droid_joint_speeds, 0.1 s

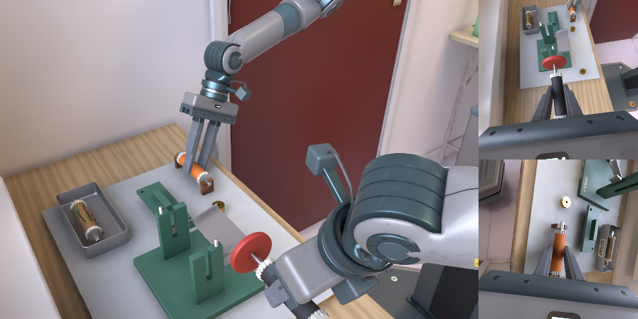R joints -11 42 -9 99 47 -50 94, 491 -414 805, 47 21 -86, 87 3 48, 27. L joints 63 36 -86 92 85 -54 -38, 606 76 961, 2 -49 -87, -100 -3 0, 27. Torso joints 918. Base. Camera 853 365 1428, -43 -69 -58, -84 53 -1

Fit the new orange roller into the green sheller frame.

[-0.03, 0.05, 0.05, 0.13, 0.00, -0.08, 0.08, 1.00, 0.00, 0.00, 0.00, 0.01, 0.00, 0.00, 0.00, 1.00, 0.000, 0.000, 0.000, 0.00]
